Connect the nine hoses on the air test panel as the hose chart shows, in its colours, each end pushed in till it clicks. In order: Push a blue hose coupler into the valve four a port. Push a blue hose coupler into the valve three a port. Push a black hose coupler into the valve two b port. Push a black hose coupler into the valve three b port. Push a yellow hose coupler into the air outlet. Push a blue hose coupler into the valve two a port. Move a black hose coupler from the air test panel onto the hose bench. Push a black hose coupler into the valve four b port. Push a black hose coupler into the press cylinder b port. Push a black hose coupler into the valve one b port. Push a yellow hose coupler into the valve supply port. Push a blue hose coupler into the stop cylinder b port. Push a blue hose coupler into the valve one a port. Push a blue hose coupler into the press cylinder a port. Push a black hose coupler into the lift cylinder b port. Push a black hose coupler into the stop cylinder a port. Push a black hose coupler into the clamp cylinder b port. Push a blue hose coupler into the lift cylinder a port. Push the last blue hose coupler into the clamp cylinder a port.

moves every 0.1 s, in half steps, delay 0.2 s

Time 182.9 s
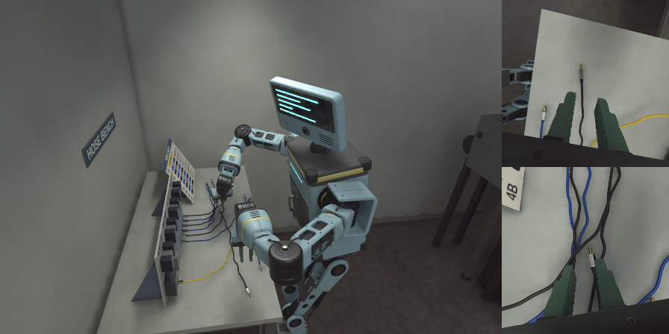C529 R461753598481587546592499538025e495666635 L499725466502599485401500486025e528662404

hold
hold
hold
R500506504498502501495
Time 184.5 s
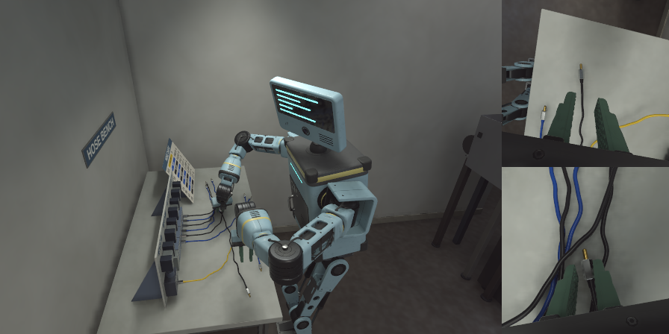C529 R459768602483589542593500537020e496674635 L499725466502599485401500486025e528662404

R495506498
R500508500
R502508499
hold
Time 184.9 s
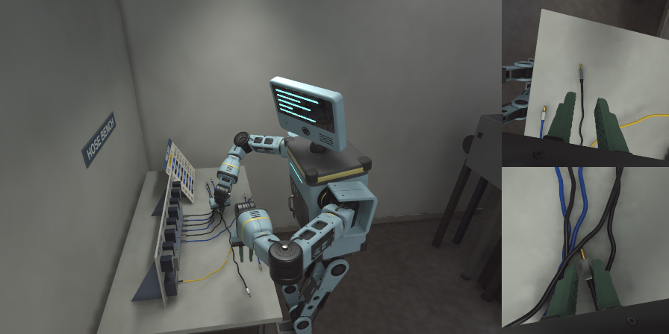C529 R458769601483589542593500537020e495674634 L499725466502599485401500486025e528662404

hold
R501504502500500500480
hold
hold
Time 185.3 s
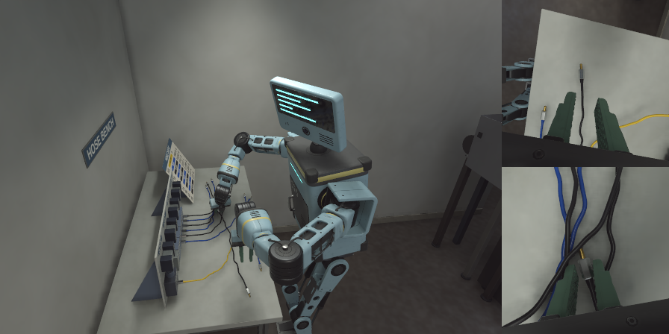C529 R458770601483589542593500537019e495674634 L499725466502599485401500486025e528662404

R498502501
hold
hold
R501492497500498500500
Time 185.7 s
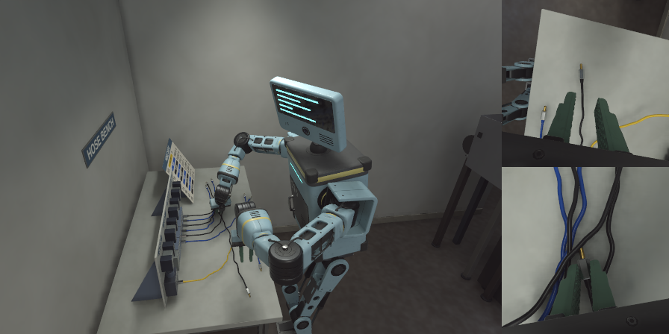C529 R458770601483589542593500537014e495674634 L499725466502599485401500486025e528662404

R501478493500492500500e499482503
R500450485501482502500e502466508
R497426479503472501500e505454515
R491406476503462501500e509446520
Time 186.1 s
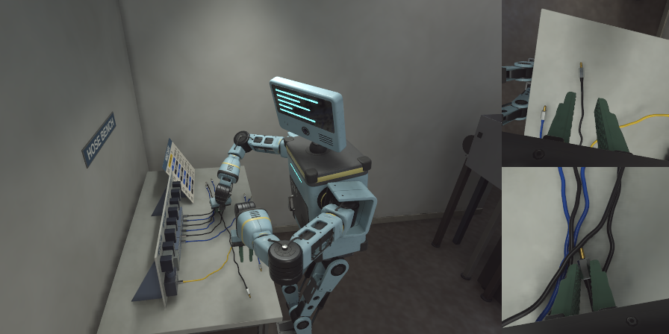C529 R458765599480589541590500543014e495671635 L499725466502599485401500486025e528662404

R482398471503452501500e514444520
R469400457503446503500e509446509
R462412441503444503500e499452494
R457430421503444501500e486460475
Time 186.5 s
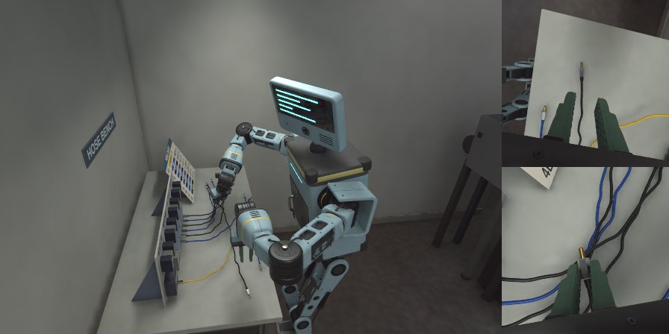C529 R453741591464588532567500575014e497659638 L499725466502599485401500486025e528662404

R450440406501444502500
R448452401501444502500
R449460403501442502500
R446468412498442501500
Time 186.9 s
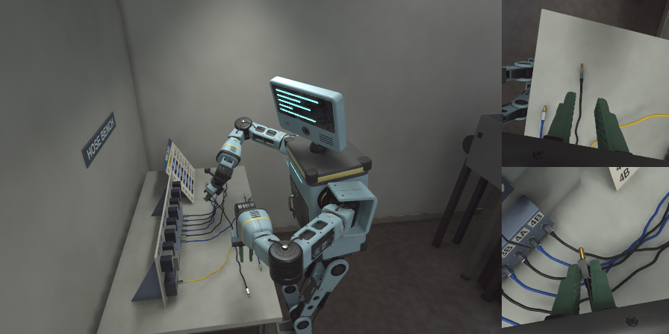C529 R442729571453587515530500595014e493652631 L499725466502599485401500486025e528662404

R444476427498446501500
R444486446499454503500
R448496460499462503500e490498478
R463504477500476500500
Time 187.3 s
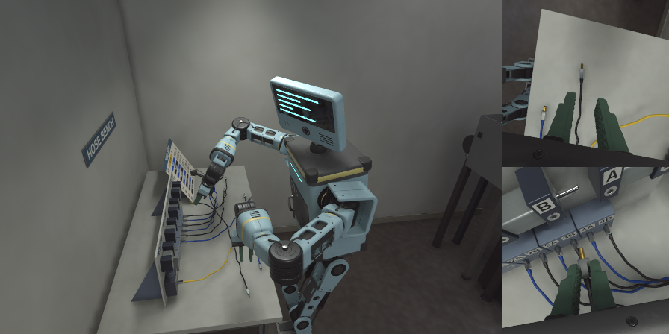C529 R432725557450587498496500600014e490650624 L499725466502599485401500486025e528662404

R478504490500488500500
R490502498
hold
hold
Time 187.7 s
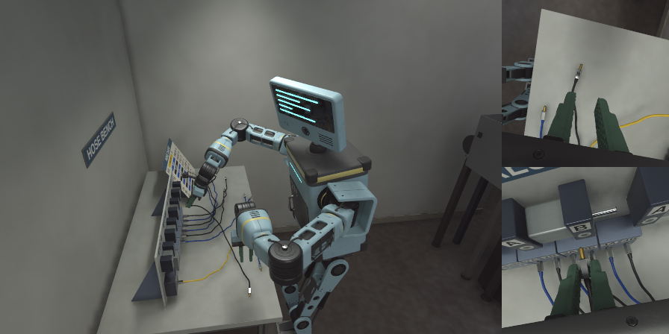C529 R426725554451587492484500599014e489650622 L499725466502599485401500486025e528662404

R497500503
R490500507499502498500
R484500508
R481500507501502497500
R481500502
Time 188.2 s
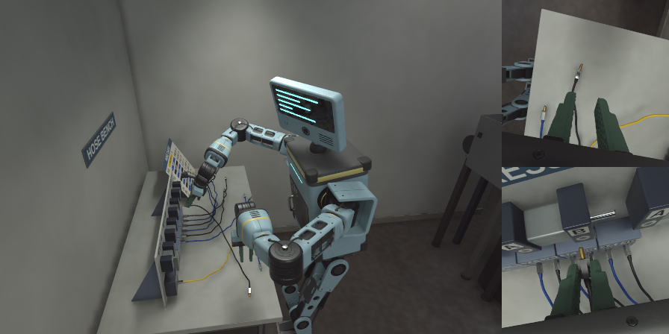C529 R424725555451587492485501599014e489651622 L499725466502599485401500486025e528662404

R481498498500502500500
R479498498499502503500
R478496499
R476496500498500505500
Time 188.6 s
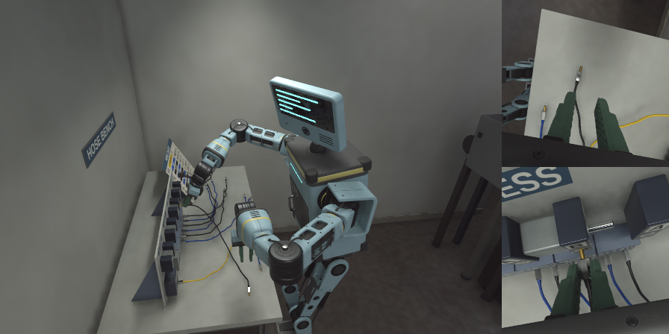C529 R421725555452587493486501599014e488651620 L500725466502599485401500486025e528662404

R474494501499500507500
R470494501500502509500
R468494502
R475496503500502509500
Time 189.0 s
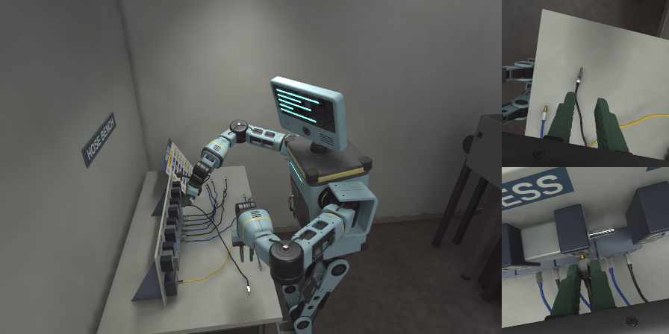C529 R419725555451587492486501599014e488652619 L500725466502599485401500486025e528662404

R477496502499502507500
R490498502499500503500
R502500504500500500500
R505502502502500499500
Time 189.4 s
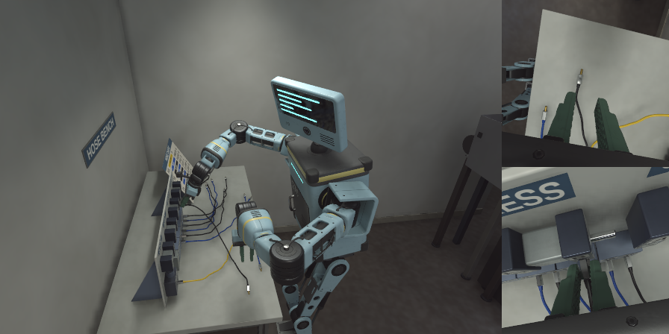C529 R419725555451587492486501599014e488652619 L500725466502599485401500486025e528662404

hold
hold
hold
R500500500500500500500
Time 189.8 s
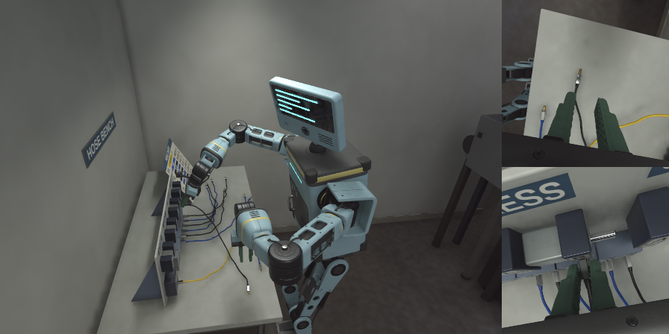C529 R419725555451587493486500599014e488652619 L499725466502599485401500486025e528662404

hold
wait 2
R503500503499500498511 L502512504497500499500
R508498503 L503528507493500499500
R512488503 L507550515484500499500
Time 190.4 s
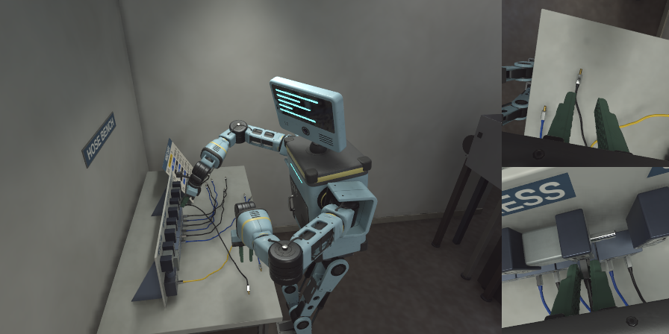C529 R419725555451587492486501599023e488652619 L499727467502599484401500486025e527662405

R517474503502504499500 L507568521475500498500
R528460509501512497500 L507578521470498496500
R542452516499520494500 L507580519467498495500
R553456524499534489500 L505574515470498496500
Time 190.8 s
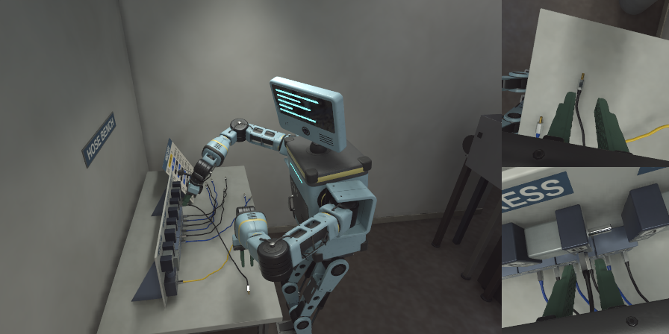C529 R424719557452588495492501600025e489649622 L501742471505594465401500485025e518670416

R559468532499546487500 L505564511476500496500
R562482535498554486500 L503546507486500498500
R567494540497556484500 L502528504493500499500
R570502543495556485500e514488520 L501512502
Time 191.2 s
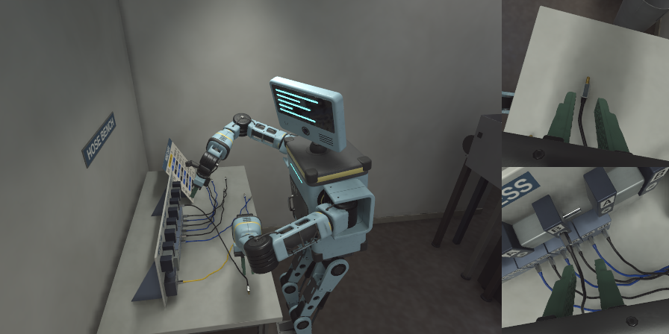C529 R437713563461592509526502597025e492643625 L502754473508587451401500484025e511679429

R575504547493558485500e517490527
R577506548493558485500e521498536 Le498494501
R580510549491558486500e524506542
R579510547491556489500e531506548
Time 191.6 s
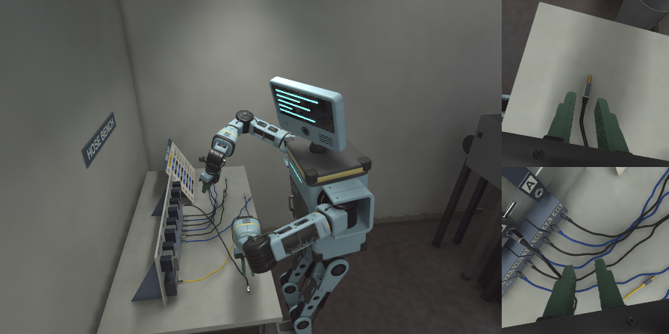C529 R451713572475595517559502580025e496642631 L502755473508587451401500484025e511679430

R579514547491556489500e532512551
R576512544489556490500e538512553
R573516543489556490500
R574508545488554492500
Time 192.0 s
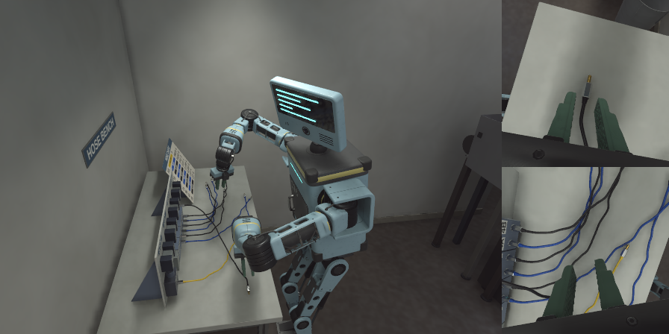C529 R468716582489598517587501549025e503644642 L502755473508587451401501484025e511679430

R573510543489546494500
R558508535491532495500
R541506523497520497500
R520502510499510498500
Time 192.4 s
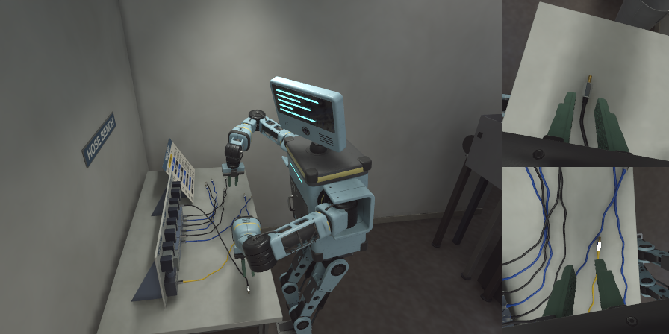C529 R483717591498599510599501517025e515649655 L502755473508587451401500484025e511679430

hold
hold
hold
L500500500
